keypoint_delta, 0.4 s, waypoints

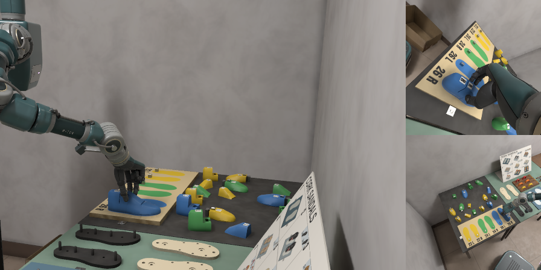R -210 443 1159, 15 99 -4, 22 0 98, 34, tips 15 21 124, 24 70 125, 6 70 125, -10 42 56, -22 42 51. Base. Camera 511, 1 21 98, 100 -4 0

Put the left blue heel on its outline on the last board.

R501455500494500482502500518t500491500i500510500m500510500r500497505l501498506 B501500500
